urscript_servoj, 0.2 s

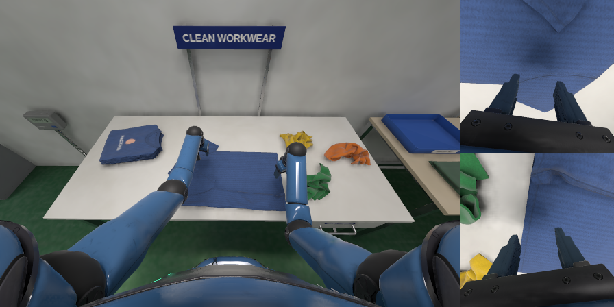R joints 8 17 91 1 -102 -27, 555 -277 927, 11 0 -99, -33 94 -3, 56. L joints -5 39 52 -2 -77 -3, 707 169 914, 25 1 -97, 13 99 4, 56. Torso joints 757. Base. Head 0 52. Camera 104 0 1676, 62 0 -79, 0 -100 0
servoj([0.1356, 0.3009, 1.5876, 0.0177, -1.7846, -0.4744]) # right
rq_move(102) # right
servoj([-0.0835, 0.6796, 0.9072, -0.0274, -1.3383, -0.0507]) # left
rq_move(103) # left
set_torso([0.757])
set_base([0.000, 0.000, 0.0000])
set_head([-0.0007, 0.9059])

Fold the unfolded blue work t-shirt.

servoj([0.1355, 0.3016, 1.5864, 0.0176, -1.7848, -0.4743]) # right
servoj([-0.0834, 0.6816, 0.9039, -0.0273, -1.3375, -0.0508]) # left
set_base([0.025, 0.000, 0.0000])
